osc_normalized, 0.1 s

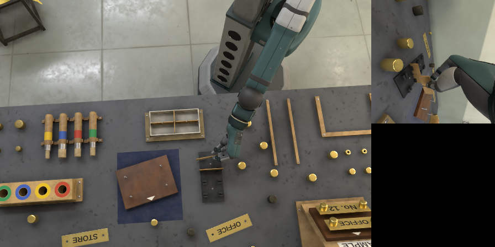R 90 -644 86, -43 -52 -74, 68 -73 12, 0, tips 15 40 125, 16 53 126, 7 45 65. Base. Camera 105 -871 1207, -14 23 -96, 85 53 1

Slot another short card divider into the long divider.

[0.000, 0.000, 0.000, 0.000, 0.000, 0.000, 1.00, 0.000, 0.000, 0.000, 0.000, 0.000, 0.000, 0.000, 0.000, 0.000, -0.107, -0.001, 0.030]
